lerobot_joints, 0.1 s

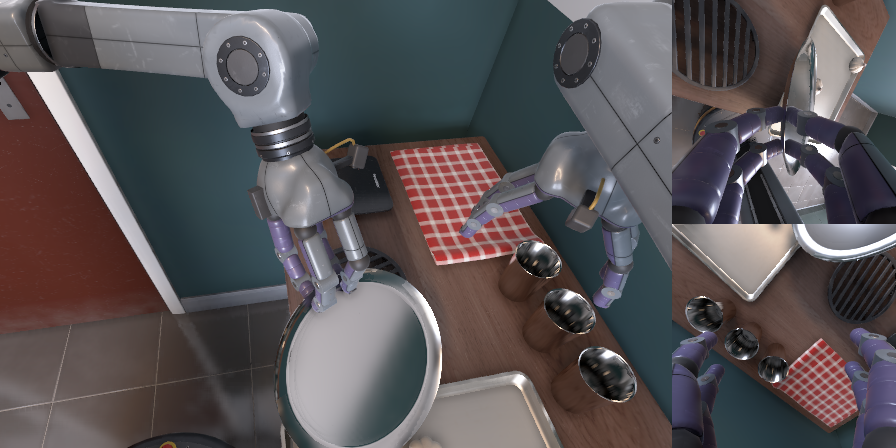R joints 99 60 -89 101 96 -97 -49, 655 -321 1074, 0 0 -100, 0 100 0, 151, tips 22 -87 176, 22 87 176, -22 87 176, -22 -87 176. L joints 84 32 -82 103 -75 74 -41, 458 -128 1055, -16 -45 -88, -29 -83 48, 0, tips 22 8 175, 22 -8 175, -22 -8 175, -22 8 175. Torso joints 640. Camera 251 -248 1478, 54 31 -78, 56 -83 6
{"right_j1.pos": 98.7, "right_j2.pos": 59.8, "right_j3.pos": -89.1, "right_j4.pos": 100.5, "right_j5.pos": 95.9, "right_j6.pos": -97.4, "right_j7.pos": -48.8, "right_grip.pos": 100, "right_thumb_x.pos": 22.1, "right_thumb_y.pos": -87.4, "right_thumb_z.pos": 176.0, "right_index_x.pos": 22.1, "right_index_y.pos": 87.2, "right_index_z.pos": 176.1, "right_middle_x.pos": -22.1, "right_middle_y.pos": 87.2, "right_middle_z.pos": 176.1, "right_ring_x.pos": -22.1, "right_ring_y.pos": -87.2, "right_ring_z.pos": 176.1, "left_j1.pos": 84.4, "left_j2.pos": 32.3, "left_j3.pos": -81.7, "left_j4.pos": 102.5, "left_j5.pos": -75.1, "left_j6.pos": 74.2, "left_j7.pos": -41.4, "left_grip.pos": 0, "left_thumb_x.pos": 22.1, "left_thumb_y.pos": 7.8, "left_thumb_z.pos": 175.0, "left_index_x.pos": 22.1, "left_index_y.pos": -7.8, "left_index_z.pos": 175.3, "left_middle_x.pos": -22.1, "left_middle_y.pos": -7.6, "left_middle_z.pos": 174.8, "left_ring_x.pos": -22.1, "left_ring_y.pos": 7.7, "left_ring_z.pos": 174.8, "t1.pos": 639.9}

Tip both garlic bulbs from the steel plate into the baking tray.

{"right_j1.pos": 98.6, "right_j2.pos": 59.8, "right_j3.pos": -89.1, "right_j4.pos": 100.5, "right_j5.pos": 95.8, "right_j6.pos": -97.4, "right_j7.pos": -48.8, "right_grip.pos": 100, "right_thumb_x.pos": 22.1, "right_thumb_y.pos": -87.4, "right_thumb_z.pos": 176.0, "right_index_x.pos": 22.1, "right_index_y.pos": 87.2, "right_index_z.pos": 176.1, "right_middle_x.pos": -22.1, "right_middle_y.pos": 87.2, "right_middle_z.pos": 176.1, "right_ring_x.pos": -22.1, "right_ring_y.pos": -87.2, "right_ring_z.pos": 176.1, "left_j1.pos": 77.2, "left_j2.pos": 39.7, "left_j3.pos": -79.4, "left_j4.pos": 103.6, "left_j5.pos": -71.9, "left_j6.pos": 68.8, "left_j7.pos": -48.8, "left_grip.pos": 0, "left_thumb_x.pos": 22.8, "left_thumb_y.pos": -23.1, "left_thumb_z.pos": 154.6, "left_index_x.pos": 22.1, "left_index_y.pos": 27.8, "left_index_z.pos": 155.7, "left_middle_x.pos": -22.1, "left_middle_y.pos": 26.9, "left_middle_z.pos": 154.5, "left_ring_x.pos": -22.1, "left_ring_y.pos": -34.6, "left_ring_z.pos": 142.3, "t1.pos": 639.6}
